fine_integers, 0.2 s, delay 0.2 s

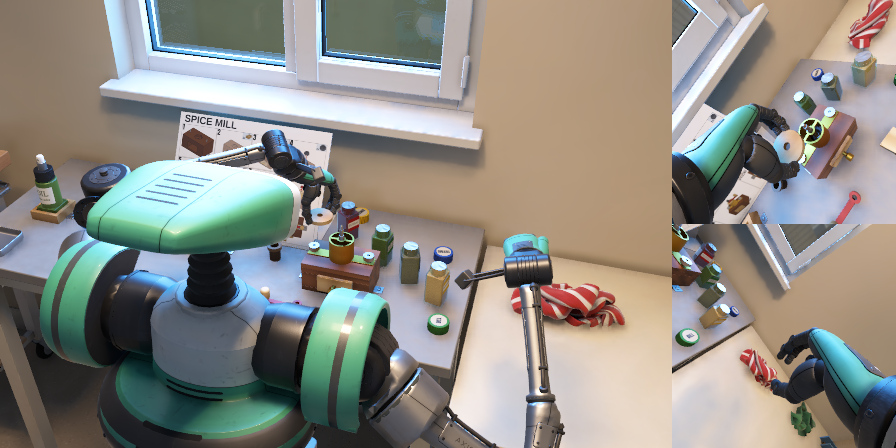R 430 -420 251, 41 -20 -89, 89 29 35, 33, tips 15 23 124, 24 71 125, 6 71 125, -10 40 66, -21 39 60. L 589 29 201, -1 0 -100, -89 46 1, 51, tips 15 -13 124, 24 -79 125, 7 -80 125, -10 -42 56, -22 -42 51. Base. Camera -642 -399 1064, 79 25 -57, 30 -95 0
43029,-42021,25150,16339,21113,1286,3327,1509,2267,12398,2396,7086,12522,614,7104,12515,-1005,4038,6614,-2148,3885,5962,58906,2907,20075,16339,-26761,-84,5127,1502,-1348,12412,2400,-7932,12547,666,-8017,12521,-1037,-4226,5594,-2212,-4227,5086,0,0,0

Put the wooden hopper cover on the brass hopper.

43014,-41980,25154,16338,21120,1296,3347,1523,2277,12400,2403,7157,12523,616,7092,12513,-1008,4045,6619,-2124,3882,5967,60130,-1732,19409,15753,-27209,24,3635,1591,-2787,12227,2354,-7185,12510,651,-7272,12394,-1010,-4212,5617,-2160,-4184,5112,-9,5,3
